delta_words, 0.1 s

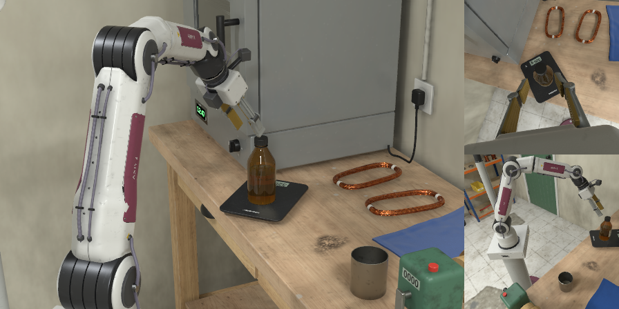R 20 663 1734, 38 82 42, 74 0 -68, 60. Camera 1780, -1 39 92, 100 2 0

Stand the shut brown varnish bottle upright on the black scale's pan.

R left 20 up 23 near 22 tipaway 0
